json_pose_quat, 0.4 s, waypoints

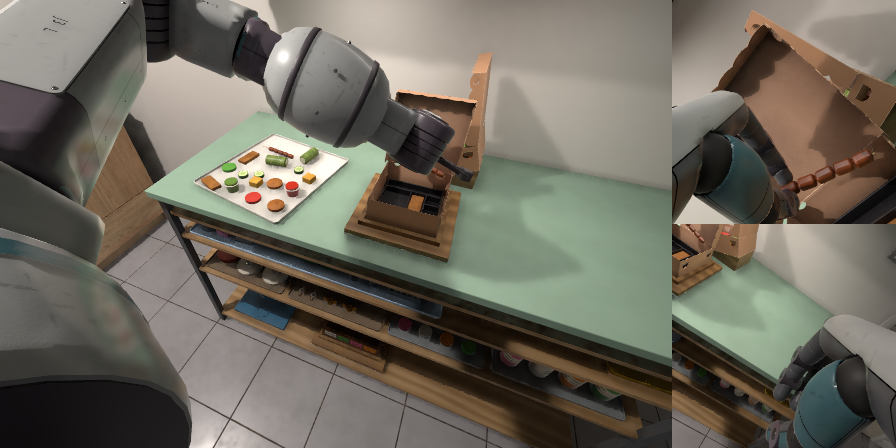R 521 -249 292, 1 0 -100, 93 38 1, 22, tips 21 36 153, 30 80 154, 6 79 154. L 807 373 156, 32 42 -85, -85 -28 -45, 0, tips 21 -44 153, 24 -71 155, 9 -55 80. Base. Head 44 44. Camera 215 57 541, 52 50 -69, 69 -72 0
{"right": {"position": [0.521, -0.249, 0.292], "rotation": [0.002, 0.559, 0.829, 0.002], "gripper": 0.022, "thumb": [0.021, 0.036, 0.153], "index": [0.030, 0.080, 0.154], "middle": [0.006, 0.079, 0.154]}, "left": {"position": [0.807, 0.373, 0.156], "rotation": [0.272, -0.799, 0.535, -0.017], "gripper": 0.000, "thumb": [0.021, -0.044, 0.153], "index": [0.024, -0.071, 0.155], "middle": [0.009, -0.055, 0.080]}, "base": [0.000, 0.000, 0.000], "head": [0.767, 0.767]}

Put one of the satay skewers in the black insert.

{"right": {"position": [0.522, -0.250, 0.292], "thumb": [0.021, 0.037, 0.153]}, "left": {"position": [0.813, 0.376, 0.121], "thumb": [0.022, -0.049, 0.152], "index": [0.025, -0.064, 0.153]}, "head": [0.766, 0.766]}
